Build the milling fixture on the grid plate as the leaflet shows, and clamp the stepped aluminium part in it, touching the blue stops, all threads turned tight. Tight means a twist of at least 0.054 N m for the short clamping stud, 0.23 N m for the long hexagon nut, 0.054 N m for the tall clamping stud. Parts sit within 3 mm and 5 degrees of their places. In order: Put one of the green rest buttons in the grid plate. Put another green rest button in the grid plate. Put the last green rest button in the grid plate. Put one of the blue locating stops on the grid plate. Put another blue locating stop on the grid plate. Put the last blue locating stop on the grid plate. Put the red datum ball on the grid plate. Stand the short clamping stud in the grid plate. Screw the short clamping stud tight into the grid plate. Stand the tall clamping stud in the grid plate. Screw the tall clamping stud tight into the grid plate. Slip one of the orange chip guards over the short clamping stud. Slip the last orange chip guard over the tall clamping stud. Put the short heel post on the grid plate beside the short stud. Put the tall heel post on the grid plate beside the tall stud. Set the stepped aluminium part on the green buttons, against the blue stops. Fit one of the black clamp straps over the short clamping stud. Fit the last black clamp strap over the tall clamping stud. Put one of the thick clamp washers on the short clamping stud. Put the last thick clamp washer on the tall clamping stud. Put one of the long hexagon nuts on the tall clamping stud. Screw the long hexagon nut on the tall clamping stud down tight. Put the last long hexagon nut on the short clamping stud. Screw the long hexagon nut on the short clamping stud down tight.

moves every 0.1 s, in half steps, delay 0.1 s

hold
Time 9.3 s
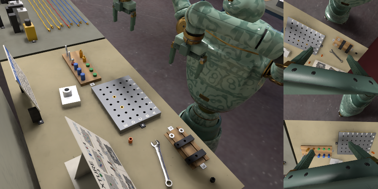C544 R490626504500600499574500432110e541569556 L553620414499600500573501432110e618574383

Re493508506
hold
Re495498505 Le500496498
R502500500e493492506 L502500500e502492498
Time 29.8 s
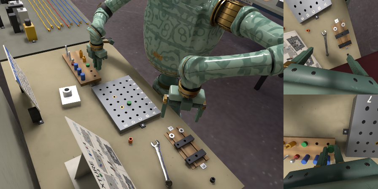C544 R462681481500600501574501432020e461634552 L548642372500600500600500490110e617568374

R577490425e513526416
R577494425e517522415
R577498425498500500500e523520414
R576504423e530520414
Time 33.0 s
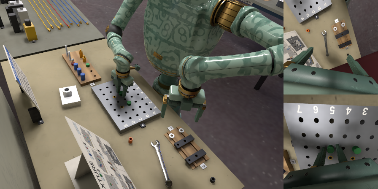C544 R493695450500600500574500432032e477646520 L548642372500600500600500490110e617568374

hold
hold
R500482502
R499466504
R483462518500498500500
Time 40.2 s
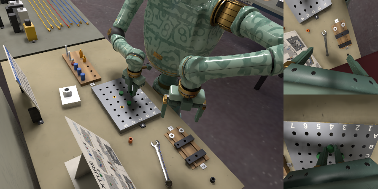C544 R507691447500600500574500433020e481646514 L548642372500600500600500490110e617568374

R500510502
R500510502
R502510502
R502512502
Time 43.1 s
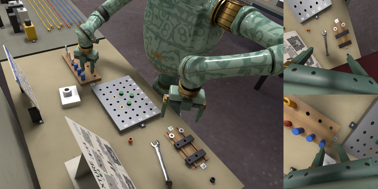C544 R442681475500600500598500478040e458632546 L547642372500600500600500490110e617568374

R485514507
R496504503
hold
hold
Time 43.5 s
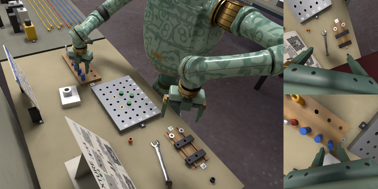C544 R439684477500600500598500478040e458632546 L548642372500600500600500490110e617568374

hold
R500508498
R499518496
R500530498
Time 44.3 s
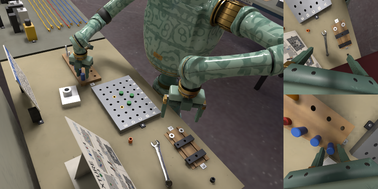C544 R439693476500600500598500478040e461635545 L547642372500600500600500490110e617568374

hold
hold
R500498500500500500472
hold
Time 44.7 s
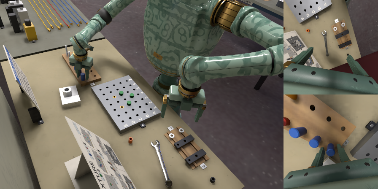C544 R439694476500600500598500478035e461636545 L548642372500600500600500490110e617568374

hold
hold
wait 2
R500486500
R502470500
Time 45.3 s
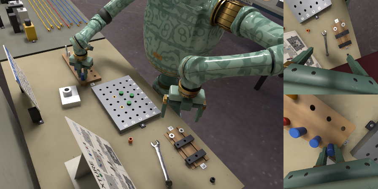C544 R439693476500600500598500478023e461635545 L547642372500600500600500490110e617568374

R506458499
R519454494
R551456481500506500500
R585462468500514500500
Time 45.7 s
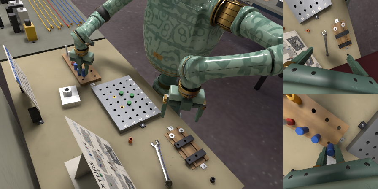C544 R444683474500600500597500476023e458633545 L547642372500600500600500490110e617568374

R606470458500520500500e511514463
R615478454500524498500
R617484454500526498500
R616488456500526500500
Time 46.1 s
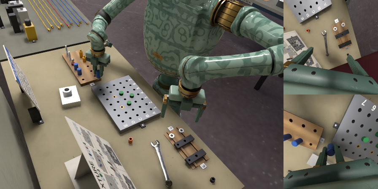C544 R468679465499600500592501460023e461636535 L548642372500600500600500490110e617568374

R618490456498528498500e527516433
R618494456498528498500e535518430
R618498456500526498500e538514425
R616502456500524498500e546512423
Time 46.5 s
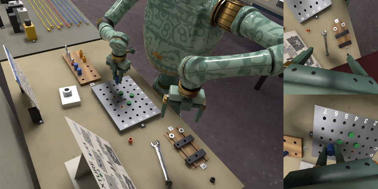C544 R493678455499600501582501442023e467639519 L548642372500600500600500490110e617568374

R614506457498522498500e557514427
R610510457498518498500e565514436
R589520466e562516455
R563528477
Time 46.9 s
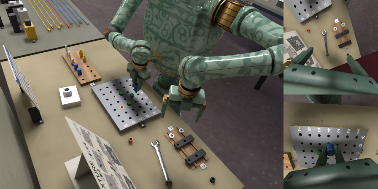C544 R516681445500600501574501433023e480642505 L548642372500600500600500490110e617568374

R533530489
R510528498
hold
R498506502
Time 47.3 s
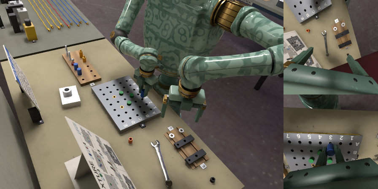C544 R520686444500600500574500433023e485644505 L547642372500600500600500490110e617568374

R498500500
hold
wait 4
R502500502
R502504502
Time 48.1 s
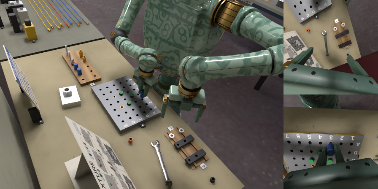C544 R520686444500600500574500433023e485644506 L548642372500600500600500490110e617568374

R502508502
R500508502
R500510500
R500510500
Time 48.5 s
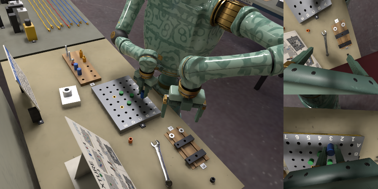C544 R521688444500600500574500433023e485645506 L548642372500600500600500490110e617568374

R500510500
R500510500
R500510500
R500508500
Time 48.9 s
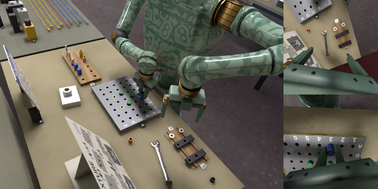C544 R521691444500600500574500433023e486645507 L548642372500600500600500490110e617568374

hold
R500500500500500500511
hold
hold
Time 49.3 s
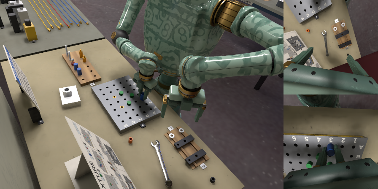C544 R521692444500600500574500433034e486646507 L548642372500600500600500490110e617568374

hold
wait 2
R500482502
R500466502
R495456503
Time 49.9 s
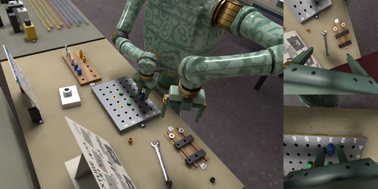C544 R521688444500600500574500433034e485645506 L548642372500600500600500490110e617568374

R485454507
R455462521500496502500e462488516
R424470538500492502506e443488542
R400478549502486500500e433484561
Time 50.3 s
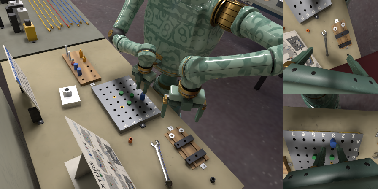C544 R514680447500600500575500434034e477642510 L548642371500600500600500490110e617568374

R388486553502480500500e435484574
R387492556502476500500e443484581
R387496556502476502500e454482583
R387498556502476502500e461482581
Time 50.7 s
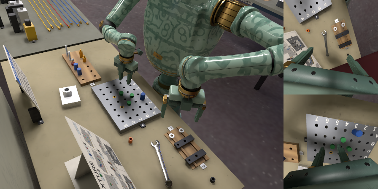C544 R490677459500600500585499447040e465639527 L548642372500600500600500490110e617568374

R385500556502474502500e469480580
R385502556502474502500e476480574
R386502554500476500500e483478569
R388506553500478500500e486480562
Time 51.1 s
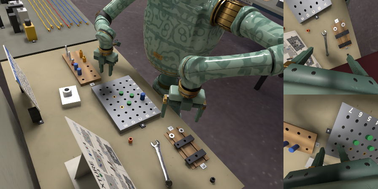C544 R465677471500600500593500464040e460634544 L547642372500600500600500490110e617568374

R389510555500480502500e490480553
R391514555502484502500e495482544
R396518550500488502500e496486531
R426524536500494502500
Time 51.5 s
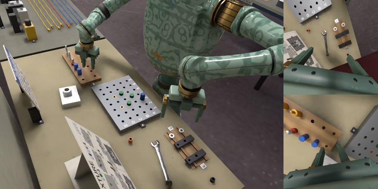C544 R441680483501600500597499477040e458630554 L547642372500600500600500490110e617568374

R457524521
R482514510
hold
R500500500
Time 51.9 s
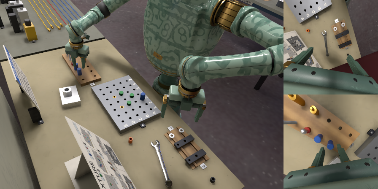C544 R432684487500600500598500478040e458630555 L548642372500600500600500490110e617568374

hold
hold
R500508498
R500520498
R500530498
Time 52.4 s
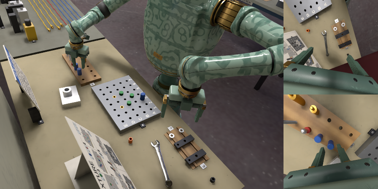C544 R432686487500600500598500478040e459631554 L548642372500600500600500490110e617568374

R500534498
R500532500
R500524502
R502512500
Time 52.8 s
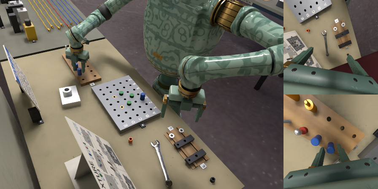C544 R432692487500600500598500478040e461634553 L547642372500600500600500490110e617568374

R502504500
hold
hold
R500498500500500500472
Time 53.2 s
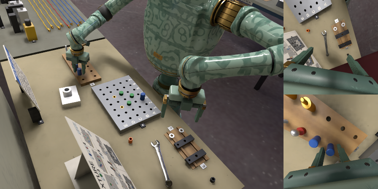C544 R432694487500600500598500478037e461634553 L547642372500600500600500490110e617568374

hold
hold
hold
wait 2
R500484502
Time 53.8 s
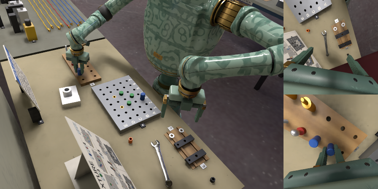C544 R432693487500600500598500478023e461634553 L547642372500600500600500490110e617568374

R500468502
R508458498
R521454494
R554454483e498498498
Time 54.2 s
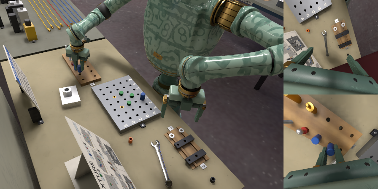C544 R434685486500600500598500478023e459631554 L547642372500600500600500490110e617568374

R584460473
R601472467
R605478464
R609484464500500498500
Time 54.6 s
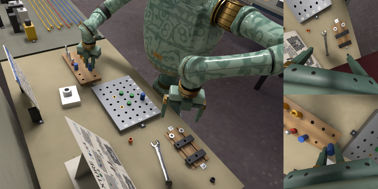C544 R454679479499600500598501478023e459633551 L548642372500600500600500490110e617568374

R609488464e512520457
R609492466e517524452
R607494464e517522445
R607498464e521522441
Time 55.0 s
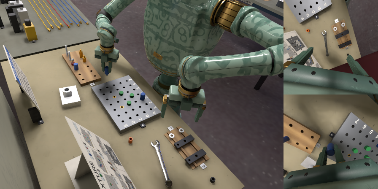C544 R478677471499600500598501478023e462637540 L548642372500600500600500490110e617568374

R607500466
R607506466
R603510465498500498500e543524438
R586520472e552528457
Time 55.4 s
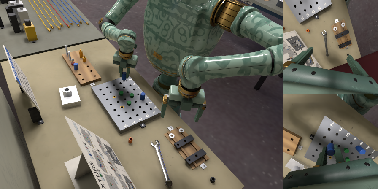C544 R501679463500600500598501478023e469642525 L547642372500600500600500490110e617568374

R565528481e550526474
R536530489e538522494
R512528498
R500516500
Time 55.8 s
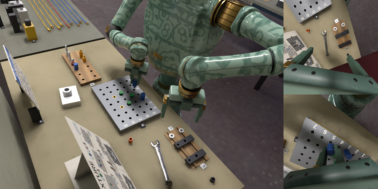C544 R510685460500600500598500478023e478647523 L548642372500600500600500490110e617568374

hold
hold
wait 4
R500500502
R501502504
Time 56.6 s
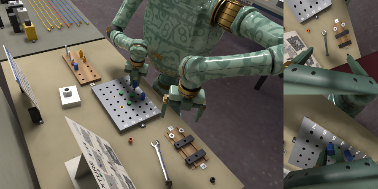C544 R510686460500600500598500478023e478647523 L548642372500600500600500490110e617568374

R501504504
R500508502
R500510502
R502510502
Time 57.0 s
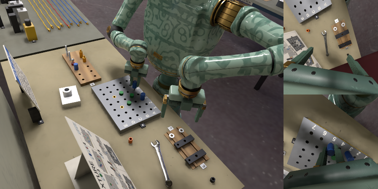C544 R510688461500600500598500478023e478647524 L548642372500600500600500490110e617568374

R502510502
R500510500
R500510500
R500510500
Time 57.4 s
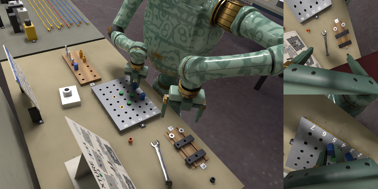C544 R510691461500600500598500478023e479648525 L548642372500600500600500490110e617568374

R500506500
R500502502
R500500502500500500511
hold
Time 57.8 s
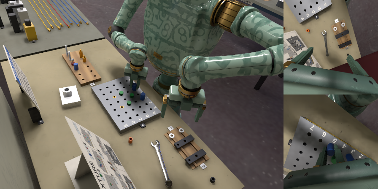C544 R510692461500600500598500478034e480648526 L548642372500600500600500490110e617568374

R500500500
hold
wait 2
R500484500
R500468502
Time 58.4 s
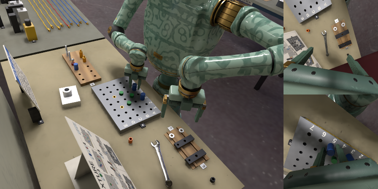C544 R510689461500600500598500478034e479648525 L548642372500600500600500490110e617568374

R498458502
R489456506
R459462519500502500500e464482513
R427470531500504500506e455478540
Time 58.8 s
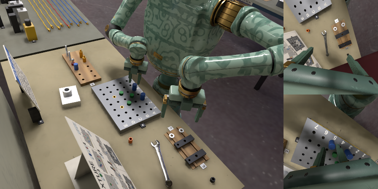C544 R506681463500600500597500478034e474645525 L548642371500600500600500490110e617568374

R406478541502508500500e451474559
R395486546502510502500e455470568
R393492546500510502500e462470575
R391494547500512500500e470470573
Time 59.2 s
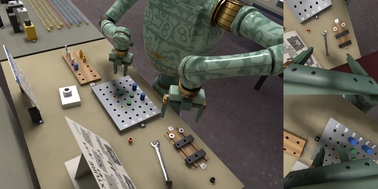C544 R481678473500600500595500470040e464639540 L547642372500600500600500490110e617568374

R391496549502514500500e475472570
R391498547502514502500e480470563
R391502547500512502500e485470558
R391504547500512500500e490472551
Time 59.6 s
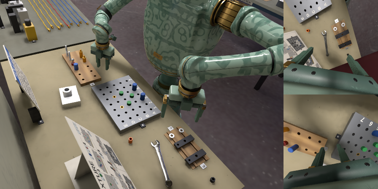C544 R460677483500600500592500462040e460632554 L547642372500600500600500490110e617568374

R391506549500512500500e492476542
R391510547500510502500e495480534
R395514544500508502500e497486523
R402520542
